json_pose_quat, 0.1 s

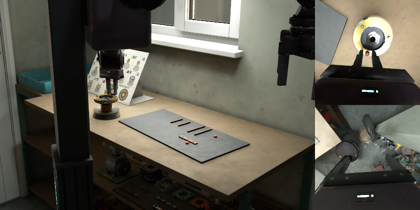R 343 -494 1227, 0 0 -100, 0 -100 0, 110. L 174 657 911, 0 -1 -100, -72 70 -1, 26. Base. Camera -236 -1201 1466, 31 90 -31, 94 -33 0
{"right": {"position": [0.343, -0.494, 1.227], "rotation": [0.000, -1.000, 0.000, 0.001], "gripper": 0.110}, "left": {"position": [0.174, 0.657, 0.911], "rotation": [0.001, 0.389, -0.921, 0.005], "gripper": 0.026}, "base": [0.000, 0.000, 0.000]}

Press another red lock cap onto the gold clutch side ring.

{"right": {"rotation": [0.000, -1.000, 0.000, 0.000]}, "left": {"position": [0.178, 0.654, 0.932], "rotation": [0.001, 0.383, -0.924, 0.005]}}
